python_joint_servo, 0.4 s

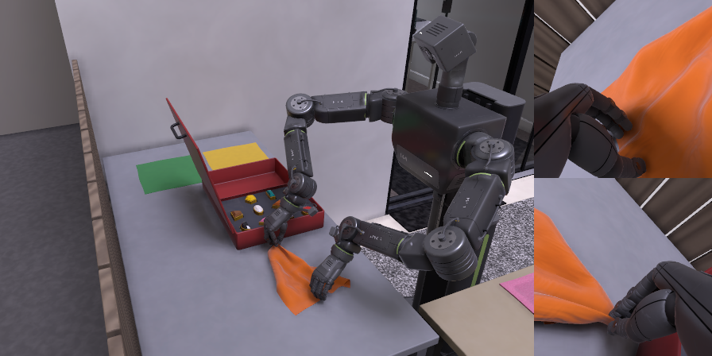R joints 87 34 -118 103 36 -55 91, 541 -102 48, 1 0 -100, 100 9 1, 0, tips 11 31 106, 17 41 105, 4 44 106, -11 38 102, -23 40 92. L joints 70 35 -105 110 26 -77 103, 487 107 13, 1 0 -100, -98 -21 0, 31, tips 12 -14 105, 18 -57 105, 3 -57 105, -11 -57 102, -23 -62 92. Torso joints 727. Base. Camera 978 946 951, -31 -80 -51, -93 37 -2
right.servo_j([1.521, 0.586, -2.051, 1.800, 0.636, -0.958, 1.584])
right.gripper.move(0.000)
right.move_thumb(0.011, 0.031, 0.106)
right.move_index(0.017, 0.041, 0.105)
right.move_middle(0.004, 0.044, 0.106)
right.move_ring(-0.011, 0.038, 0.102)
right.move_little(-0.023, 0.040, 0.092)
left.servo_j([1.219, 0.617, -1.825, 1.914, 0.457, -1.346, 1.806])
left.gripper.move(0.031)
left.move_thumb(0.012, -0.014, 0.105)
left.move_index(0.018, -0.057, 0.105)
left.move_middle(0.003, -0.057, 0.105)
left.move_ring(-0.011, -0.057, 0.102)
left.move_little(-0.023, -0.062, 0.092)
torso.move(0.727)
base.move(0.000, 0.000, 0.000)

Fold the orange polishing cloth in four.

right.servo_j([1.522, 0.585, -2.051, 1.798, 0.639, -0.957, 1.582])
right.move_thumb(0.013, 0.046, 0.101)
right.move_index(0.017, 0.034, 0.102)
right.move_middle(0.004, 0.039, 0.103)
right.move_ring(-0.011, 0.039, 0.102)
left.servo_j([1.212, 0.614, -1.830, 1.907, 0.444, -1.342, 1.810])
left.gripper.move(0.015)
left.move_thumb(0.013, -0.022, 0.105)
left.move_index(0.018, -0.048, 0.105)
left.move_middle(0.003, -0.048, 0.105)
left.move_ring(-0.011, -0.049, 0.102)
left.move_little(-0.023, -0.054, 0.092)
